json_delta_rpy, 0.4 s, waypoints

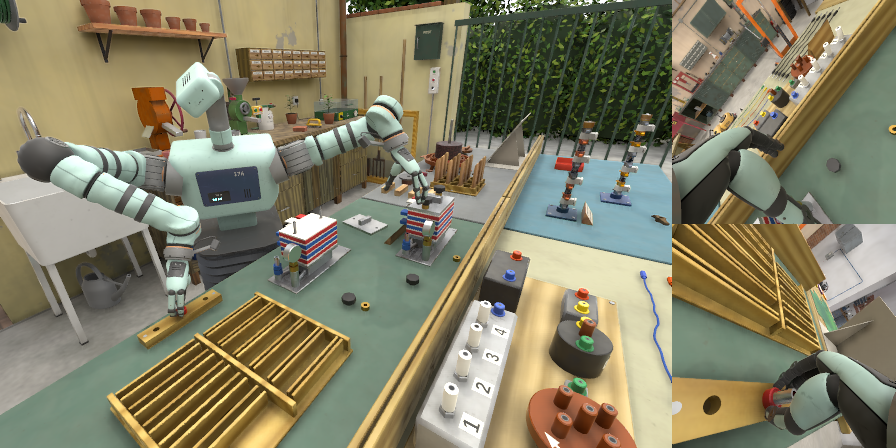R 494 -148 38, -2 -20 -98, 99 -13 0, 16, tips 12 26 104, 20 56 105, 5 54 105. L 497 432 248, -13 -6 -99, -84 -52 14, 81, tips 13 10 103, 18 -89 104, 3 -90 105. Base. Camera 1175 46 537, -86 26 -44, 30 95 -3

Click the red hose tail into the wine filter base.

{"right": {"position": {"x": 0.5, "y": 0.2, "z": 17.8}, "grip": 0.02, "thumb": {"thumb_x": 1.0, "thumb_y": 7.0, "thumb_z": -2.0}, "index": {"index_x": 0.0, "index_y": -7.0, "index_z": -2.0}, "middle": {"middle_x": 0.0, "middle_y": -2.0, "middle_z": -1.0}}, "left": {"position": {"x": -0.2, "y": 0.4, "z": 0.1}}, "base": {"forward": 0.0, "left": 0.2, "turn_left": -0.1}}
